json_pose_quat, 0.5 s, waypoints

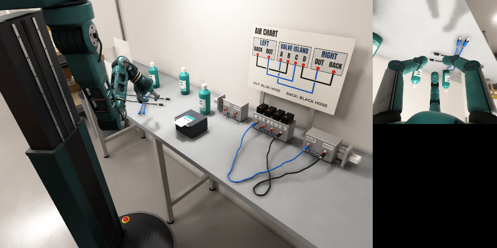R 148 394 1001, 8 54 -84, -89 42 18, 36, tips 0 -26 153, 23 13 152, -23 13 153. Base. Camera 497 -710 1575, -13 82 -55, 99 11 -7
{"arm": {"position": [0.148, 0.394, 1.001], "rotation": [0.181, -0.494, 0.822, 0.220], "gripper": 0.036, "thumb": [0.000, -0.026, 0.153], "index": [0.023, 0.013, 0.152], "middle": [-0.023, 0.013, 0.153]}, "base": [0.000, 0.000, 0.000]}

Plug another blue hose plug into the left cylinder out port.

{"arm": {"position": [0.149, 0.395, 1.000], "rotation": [0.180, -0.494, 0.822, 0.221], "index": [0.023, 0.013, 0.153]}, "base": [0.059, 0.006, 0.196]}
